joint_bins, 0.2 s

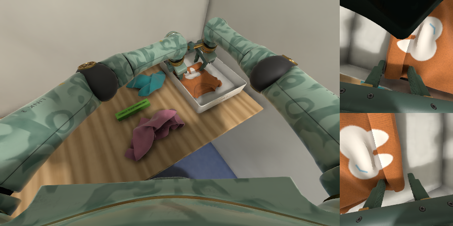R joints 84 9 -65 31 86 -84 -73, 725 -181 43, 27 8 -96, 85 44 28, 50. L joints 85 -9 -82 42 82 -78 10, 660 -60 43, 36 -12 -93, -86 -44 -27, 50. Torso joints 269. Base. Camera 162 -2 487, 50 -2 -87, -3 -100 0

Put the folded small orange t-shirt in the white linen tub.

129 131 129 135 129 123 133 115 130 129 129 131 130 124 130 115 128 128 128 128
